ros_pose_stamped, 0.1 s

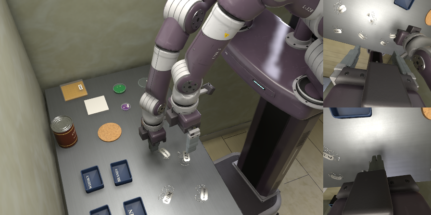R 441 -47 866, 1 0 -100, -3 -100 0, 2. L 408 72 1054, 0 0 -100, 0 -100 0, 94. Camera 712 522 1764, -31 -59 -74, -89 46 1
right_pose: {position: {x: 0.4406, y: -0.0467, z: 0.8663}, orientation: {x: -1.000, y: 0.015, z: -0.004, w: 0.001}}
right_gripper: {position: 0.0024}
left_pose: {position: {x: 0.4075, y: 0.0722, z: 1.0537}, orientation: {x: -1.000, y: 0.001, z: 0.001, w: 0.000}}
left_gripper: {position: 0.0940}

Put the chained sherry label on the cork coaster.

right_pose: {position: {x: 0.4404, y: -0.0493, z: 0.8909}, orientation: {x: -1.000, y: 0.015, z: -0.003, w: 0.000}}
right_gripper: {position: 0.0055}
left_pose: {position: {x: 0.4076, y: 0.0722, z: 1.0537}, orientation: {x: -1.000, y: 0.001, z: 0.001, w: 0.000}}
